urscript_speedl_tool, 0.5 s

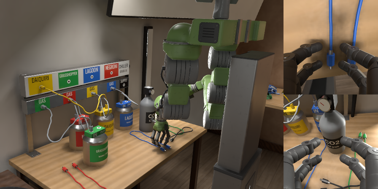R 218 495 1637, -78 51 37, 50 14 86, 33, tips 18 -25 147, 18 25 147, -18 24 147, -18 -25 147. L 138 728 1438, 1 100 -1, 77 0 64, 29, tips 19 22 146, 18 -22 146, -18 -23 146, -18 22 146. Base. Camera 767, 1 28 96, 100 -4 0

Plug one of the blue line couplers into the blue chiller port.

speedl(in_tool([0.000, 0.000, 0.000, 0.00, 0.00, 0.00]), a=5) # right
rq_move(188) # right
set_thumb([0.000, 0.000, 0.000]) # right
set_index([0.000, 0.000, 0.000]) # right
set_middle([0.000, 0.000, 0.000]) # right
set_ring([0.000, 0.000, 0.000]) # right
speedl(in_tool([0.000, 0.000, 0.045, 0.00, 0.00, 0.00]), a=5) # left
rq_move(200) # left
set_thumb([0.000, 0.004, 0.003]) # left
set_index([0.000, -0.008, 0.003]) # left
set_middle([0.000, -0.006, 0.003]) # left
set_ring([0.000, 0.008, 0.004]) # left
set_base([0.000, 0.000, 0.000])
